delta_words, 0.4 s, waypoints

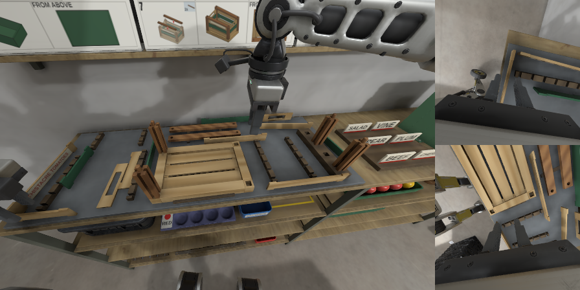R 91 220 295, -1 100 0, 6 0 100, 29. L -470 349 138, -19 98 -2, -11 0 99, 29. Base. Camera 425, 0 70 71, 100 0 0

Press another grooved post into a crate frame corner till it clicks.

R right 139 down 2 away 53 ccw 5 open 4 L right 0 B500500500
